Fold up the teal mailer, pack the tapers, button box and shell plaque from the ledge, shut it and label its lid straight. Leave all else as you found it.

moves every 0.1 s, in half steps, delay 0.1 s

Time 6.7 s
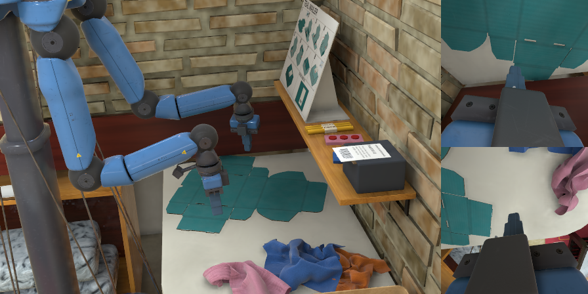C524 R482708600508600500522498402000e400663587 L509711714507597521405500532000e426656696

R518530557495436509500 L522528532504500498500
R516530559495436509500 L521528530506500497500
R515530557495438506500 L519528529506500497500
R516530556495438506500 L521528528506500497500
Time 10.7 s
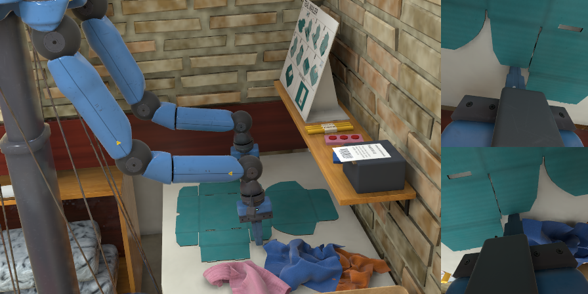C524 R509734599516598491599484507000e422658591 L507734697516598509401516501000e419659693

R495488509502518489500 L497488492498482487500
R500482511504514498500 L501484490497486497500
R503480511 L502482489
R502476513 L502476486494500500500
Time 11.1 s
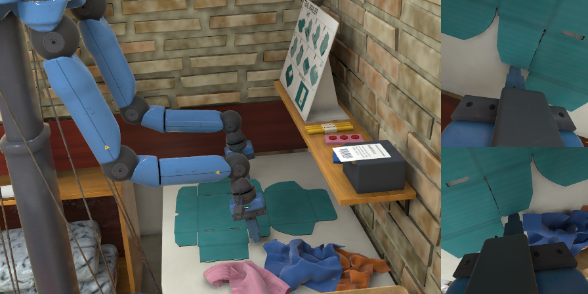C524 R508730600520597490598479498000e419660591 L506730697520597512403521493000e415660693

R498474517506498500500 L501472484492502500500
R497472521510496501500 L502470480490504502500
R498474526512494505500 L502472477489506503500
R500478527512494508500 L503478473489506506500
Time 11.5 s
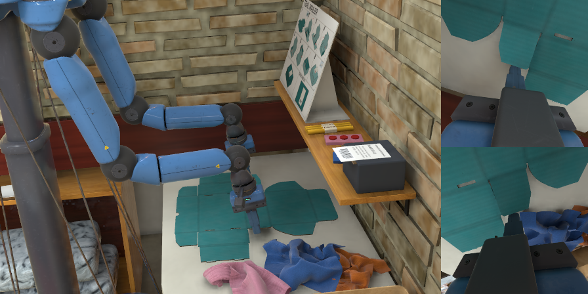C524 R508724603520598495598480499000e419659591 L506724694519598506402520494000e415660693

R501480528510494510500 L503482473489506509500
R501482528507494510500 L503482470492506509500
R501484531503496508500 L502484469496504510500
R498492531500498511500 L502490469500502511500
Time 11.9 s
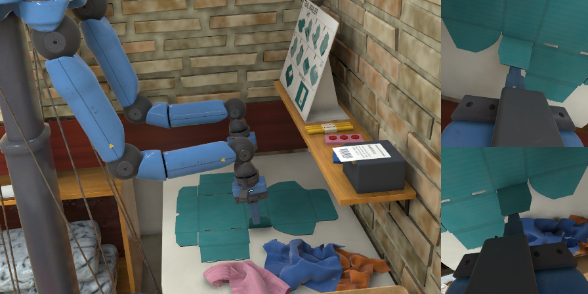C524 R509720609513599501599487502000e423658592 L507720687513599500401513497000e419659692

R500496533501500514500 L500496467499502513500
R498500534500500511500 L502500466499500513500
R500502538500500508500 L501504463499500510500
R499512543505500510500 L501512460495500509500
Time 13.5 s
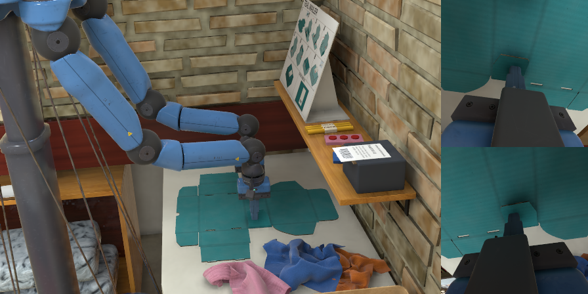C524 R508727627500600509600500502000e433653599 L507726669501600492400500497000e429655687

R498438446489500500500 L495438553510500501500
R488446437489500500500 L487446561510500501500
R474456434492500500500 L470458565508500500500
R451472441 L448472559506500500500
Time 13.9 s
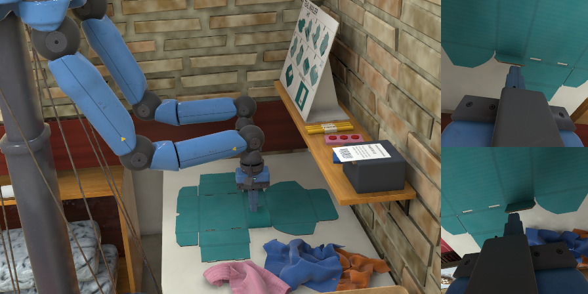C524 R505715615500600502600500502000e428656595 L504715681501600498400501497000e424657690

R432488447497500500500 L427486549504500501500
R410502452497500500500 L410500542
R398510457 L398510536
R395514460 L392516534
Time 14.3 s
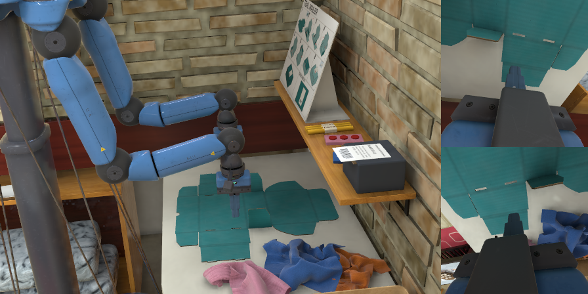C524 R490714605500600501600500502000e415661590 L488714690500600500400500497000e411661693

R397518461497498500500 L394520532501502501500
R400528467493496502500 L398528528507504501500
R407536474490494502500 L406536522510506501500
R429534483489494500500 L427534514511506500500
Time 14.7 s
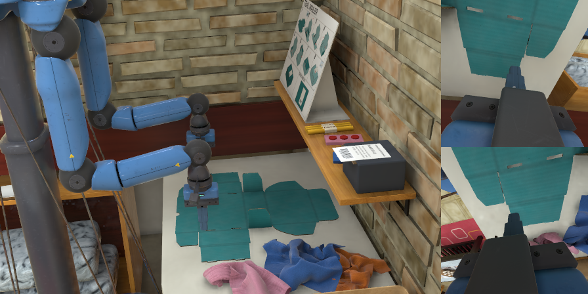C524 R466720597500600496600500505000e387663585 L463720697500600504400500500000e383663694

R452530490490494499500 L452530507510506501500
R477518495494496500500 L477518504507504501500
L493506502
hold
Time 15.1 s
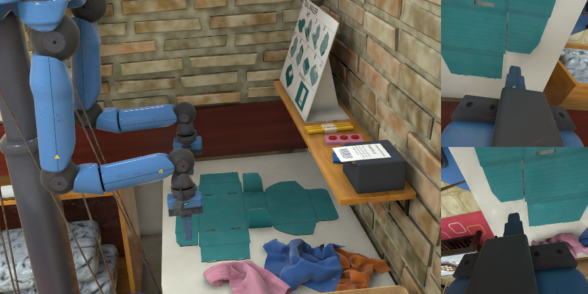C524 R459724596501600492600500508000e381662583 L456724698501600509400500503000e376662694

hold
R501522499 L500524497
R503544497 L500546494500498500500
R503544497500498500500 L500544494
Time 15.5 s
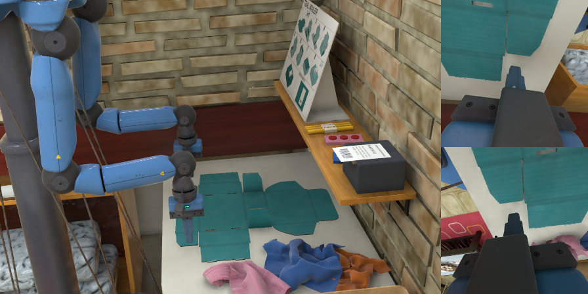C524 R459729595500600492600500508000e382663584 L456729697500600509400500502000e377662694

R504532498 L498530496
R501520501 L500520497
R500512503 L500512497
R499506507 L500506492
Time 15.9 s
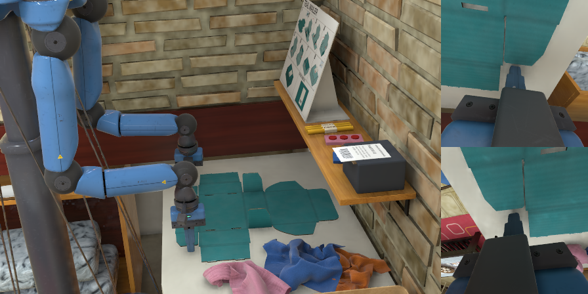C524 R460734595500600492600501509000e383663584 L456734697500600509400500502000e377662694

R499502513 L498504487
R498504514 L499504486
R500502511501500496500 L499504486497500497500
R500500508503500476500 L500500489496500477500
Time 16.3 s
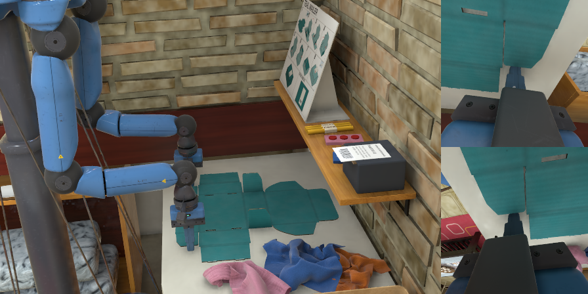C524 R460734597502600491600499509000e382663583 L456734695501599510400501502000e377662695

R499496507507502460500 L500496492497498459500
R499492507506512470500 L498492490499488469500
R497488509502520489500 L498488490497480489500
R502482510503514497500 L503482491496486499500
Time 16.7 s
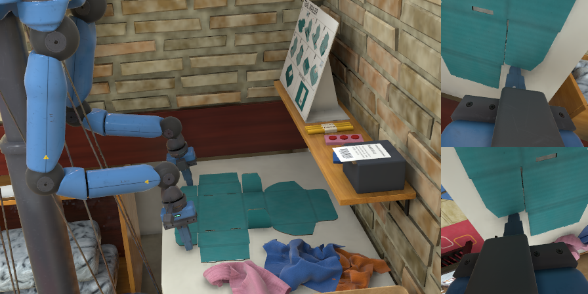C524 R459732597521597490598479501000e372661579 L455732695520597512402521494000e366660697

R502480513 L504480490
R503474514506500500500 L502476486494500500500
R501472517508498500500 L499472483493502499500
R499472521511496502500 L501472479489504500500
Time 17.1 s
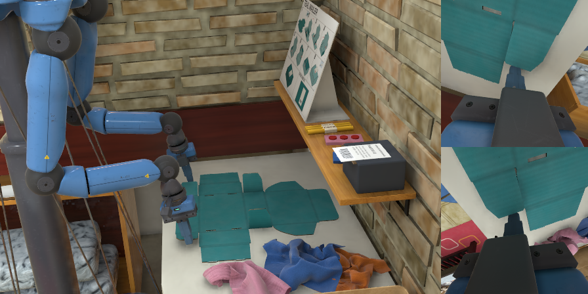C524 R459727598521597491598479499000e372660579 L456727694520597511403521492000e366660697

R499474524512494505500 L501474476486506503500
R500476527512494508500 L503476473486506506500
R501480528512494508500 L503480473489506509500
R503482530507494510500 L503482470493506510500
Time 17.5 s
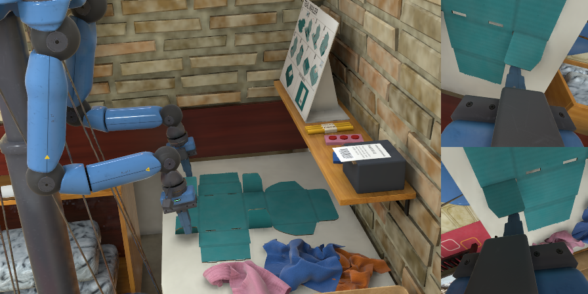C524 R459722603516599499599484501000e373661580 L456722689516599502402516494000e367660697

R501484531503494511500 L502486469497506509500
R498490531500496511500 L502492469499504510500
R498498534500500511500 L502496469499500513500
R500500535500500511500 L503500465498500511500
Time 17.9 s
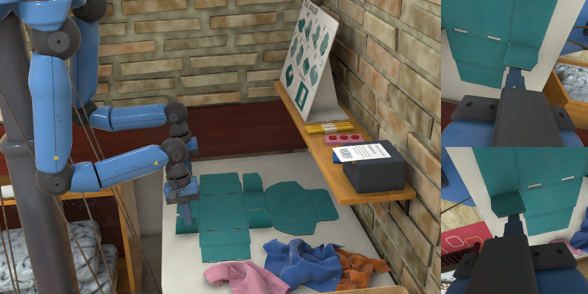C524 R459720609509600500599491504000e378662580 L456720683510600501401510497000e371661697

R500502535500500511500 L503502462498500511500
R499512540505500510500 L503510459496500510500
R497520544509500508500 L503520456492500509500
R499528545512500505500 L500530456487500505500
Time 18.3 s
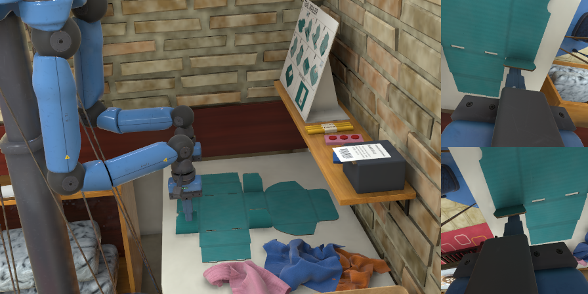C524 R459722619501600503600499504000e386663583 L457722673501600498400500496000e380663697

R499534540513500504500 L501534460486500501500
R498536531510500501500 L500536470490500499500
R499534521507500498500 L501534479493500499500
R499528513503500500500 L499528486497500500500
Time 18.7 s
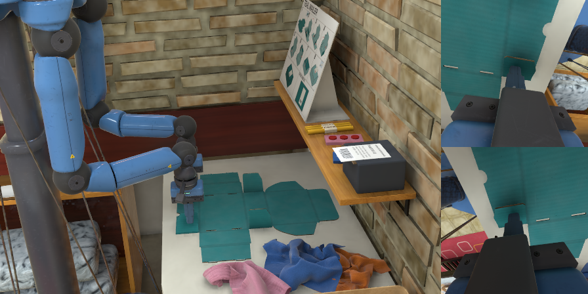C524 R459730626500600510600500504000e388663583 L457730666500600490400500496000e382663697

R499518507499500501500 L500518494503500500500
R500510503497500500500 L500510497
R500500500 L500500500503500500500
R500474492 L499474507500500500500
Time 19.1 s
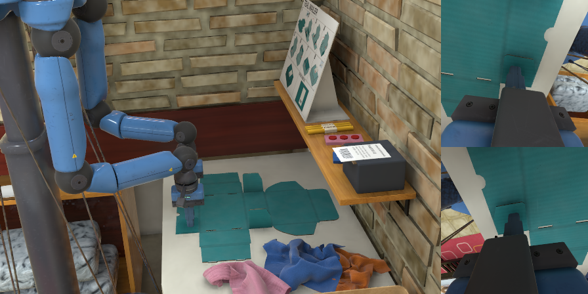C524 R458732627499600509600500504000e389663584 L457732665500600492400500496000e383663697

R501446482 L499446518
R501436463494500500500 L499436537506500500500
R504438446489500500500 L499438554510498501500
R517446431489506500500 L512446569510494501500
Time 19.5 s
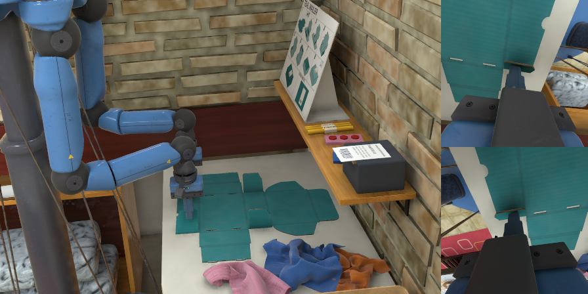C524 R459720620500600505600500503000e387663583 L457720672501600495400500496000e380663697

R530454424492516500500 L526454578510484501500
R537472428494536500500 L534472575507464501500
R541488435494554500500 L535490568504446501500
R539500443497562500500 L533500558501438501500
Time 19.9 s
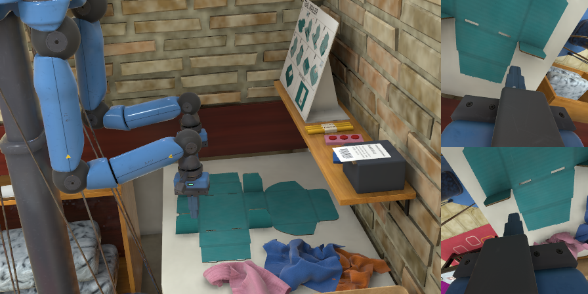C524 R466713604500600501598500478000e389663585 L463713688500600499404500471000e384663694

R533504449500564500500 L529504551501436501500
R531506452500564500500 L529504548503438500500
R531506455497562500500 L527506547501438499500
R531506455497562500500 L527506547501436499500
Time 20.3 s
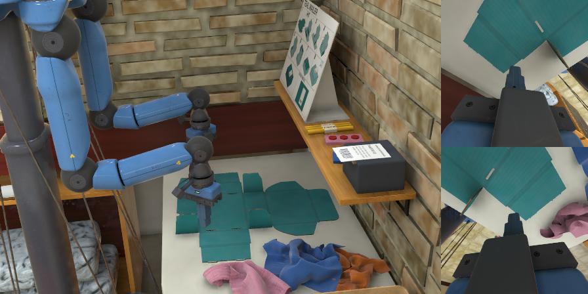C524 R473714594500600501576500435000e394663586 L470714699500600500429500430000e390663694

R531506455500562500500 L529506546500438500500
R532506456500564500500 L527508547500438500500
R531508455497562500500 L527508547503438500500
R532512454496562499500 L529512548503438500500
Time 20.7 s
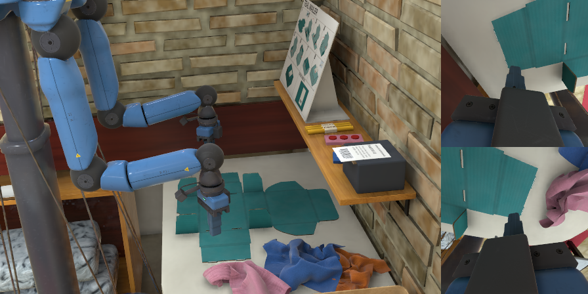C524 R480716584500600500537500407000e401663586 L476716710500600500470500405000e397663695

R530516456496558499500 L527516547503442500500
R520518467496540499500 L518518536506458500500
R512522478494522497500 L511520521507478498500
R504526487493508499500 L503526511507494498500
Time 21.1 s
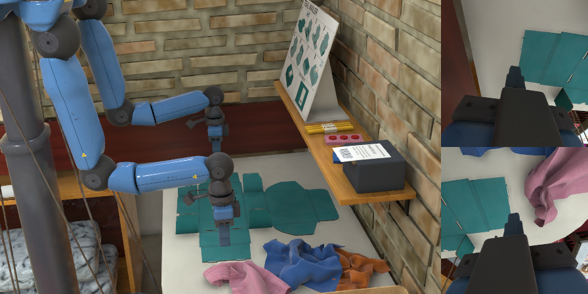C524 R485721576501600497506497400000e405663585 L480720717500600503501503400000e403662697

R500526492493498499500 L500528508508502500500
R498516496 L499518504
R500506500497498500500
hold
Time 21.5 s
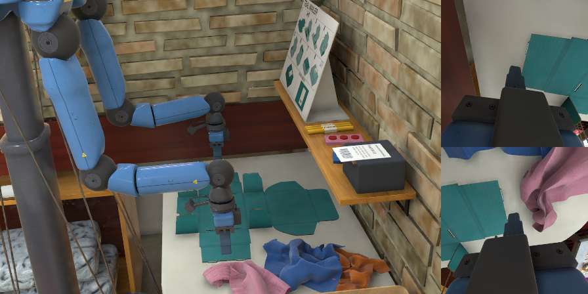C524 R485724575501600493507493400000e405663585 L480724719500600507501507400000e403662697

hold
R497522500 L500522497
R496544502 L500544494
R497544503 L500544494500502500500
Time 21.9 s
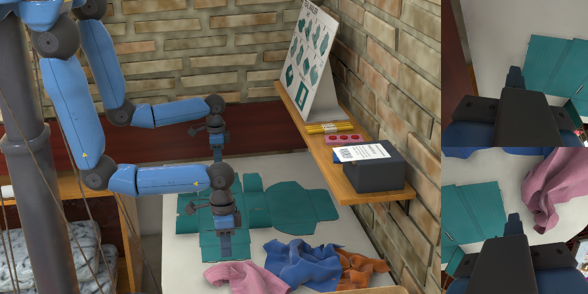C524 R485729575501600493507493401000e405663585 L480729718500600507501507400000e403662697

R500532503 L501532496
R500520503 L500520497
R499512504 L500512497
R499506507 L500506492
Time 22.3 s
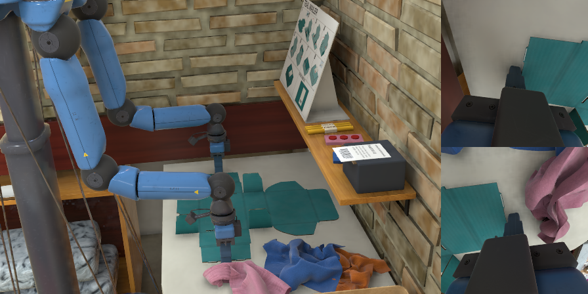C524 R485734576501600493507493401000e406662585 L481734717500600507500507400000e404662697

R499504513 L501502487
R499504516 L499502486
R499502513503502497500 L500502489500500497500
R499500510502502483500 L501500493499500483500
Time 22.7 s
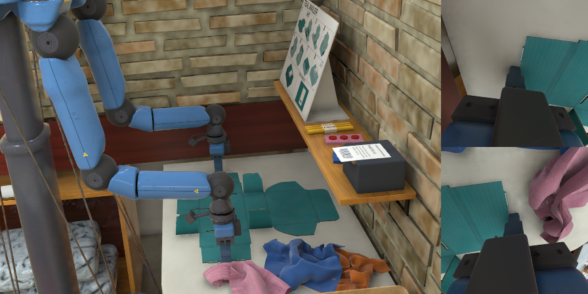C524 R485734578502600492506492401000e405663585 L481734715501600508500508400000e403662696

R499496510503500470500 L501496493497500470500
R498492511505506477500 L498492493498494476500
R497488509504512490500 L497488492498488490500
R500484508503510497500 L501484490497490497500
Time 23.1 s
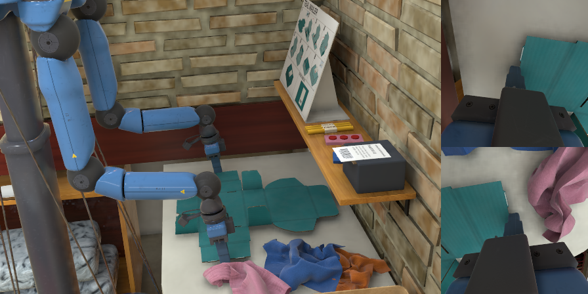C524 R484733578516598492500492400000e396663586 L480732716515598510506509401000e394663695

R500484511 L502484489
R501480514506500500500 L502480486494500500500
R499476516508498500500 L501478484492502500500
R499474518511496500500 L501474482490504499500
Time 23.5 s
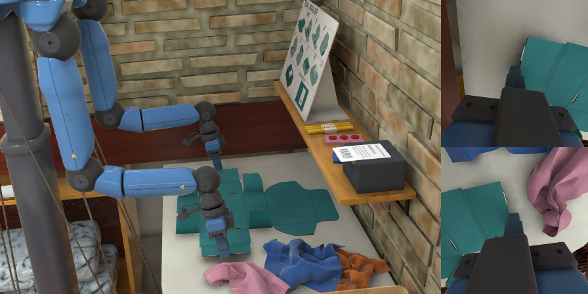C524 R485728579516598493499493400000e396663586 L481728714515599508508507401000e394663694

R499472524511496500500 L501472476490504499500
R498472531509496503500 L500472470490504502500
R499476537509494505500 L500476465490506505500
R499486540 L500486462493504505500
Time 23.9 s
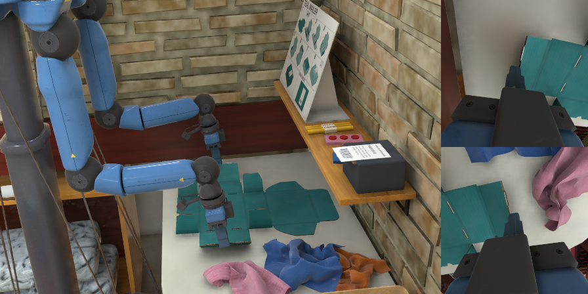C524 R485721584515599499503498400000e396663586 L481721710514599503504502400000e394663694

R499494537504500504500 L500494462496500504500
R498502528 L502502472
R502504513503500503500 L504502490
R501510490 L499508513497500503500
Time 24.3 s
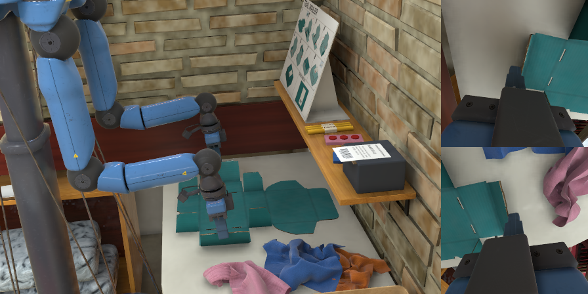C524 R484720589512599500503500400000e397663586 L481720704512599501504501400000e395663694

R500516470502500504500 L497514533499500504500
R500520459500500506500 L497520541499500504500
R503520456 L499522543499500504500
R501508457499500504500 L500508541502500504500
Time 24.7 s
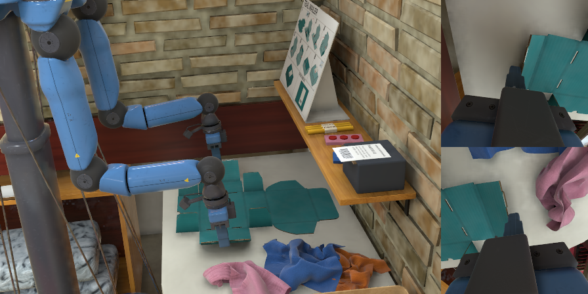C524 R485725581510600501503500400000e399663586 L481724712509600500504500400000e397663695

R500490465499500504500 L499490537502500504500
R499464483500500503500 L499470521500502503500
R499444507500500500500 L497458503500504500500
R500436541500500497500 L491462492500508500500
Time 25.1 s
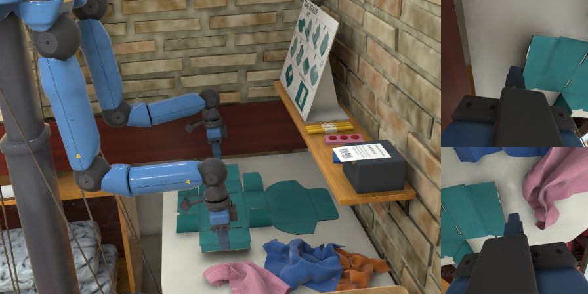C524 R485720577508600501503500400000e401663585 L481720717507600500502500400000e399663696

R498440572501494496540 L485474486501516501540
R498456596504478493540 L479478478501530501540
R500472609508460491540 L471478470501540501540
R500486609511448488540 L465480465501544501540
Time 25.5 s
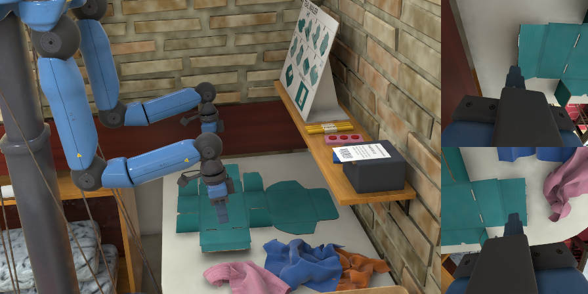C524 R485708597513599505519502402005e399663587 L476714712506600500481501402000e394663695

R501494605514440488540 L465482465500546500540
R502498600514438488540 L466486463500546500540
R502498598512438490540 L467488462501546501540
R501498599512438490500 L470492461501546501540
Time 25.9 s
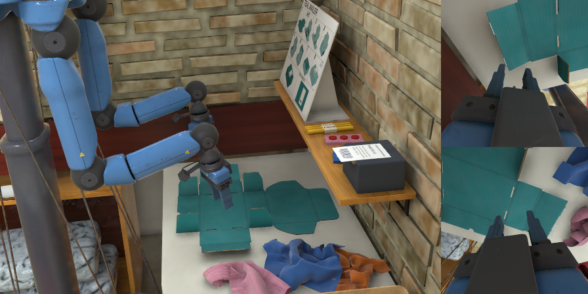C524 R485707619515597520561507421062e400663588 L468710704506600499448502414052e387663693

R499498600514438488500 L473494461501546501540
R499498600515436490500 L476498458501546501527
R498498599514436491500 L477500457501546501500
R499500598514438488500 L478502453502546504500
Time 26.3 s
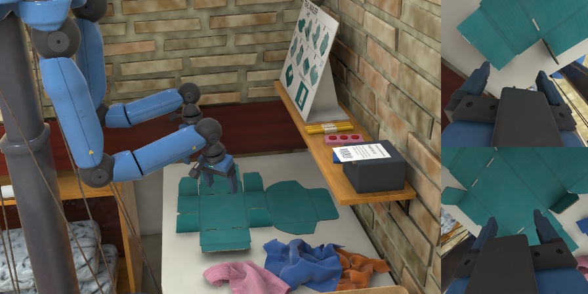C524 R485706640509593535591507458074e405662591 L463709695505600499422503438094e381663694

R498502596514440488500 L483504451502546504500
R497512582511448491500 L485508451501544501500
R500524565510458493500 L485508451501544501500
R500540541507472495500 L484508450500546503500
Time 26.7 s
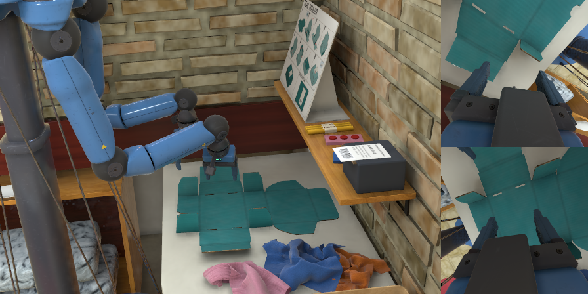C524 R484709658500590544600501497074e413661596 L459711684502600500405502469094e379663695

R498550520503486497500 L485508451500544503500
R497554506 L489506462500534503500
R500550500 L492504473501524501500
R500530500 L497502486500512500500
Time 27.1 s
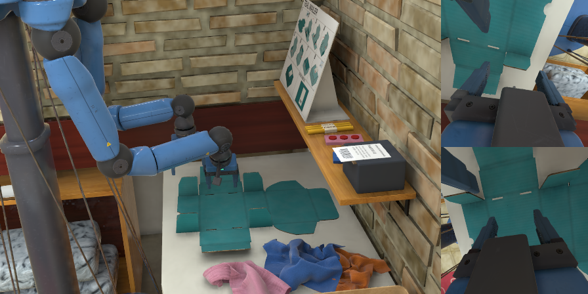C524 R484720661498589545600500503074e415660597 L457712676500600500400500495094e380663697

R500510500
hold
hold
R503524506 L499522504
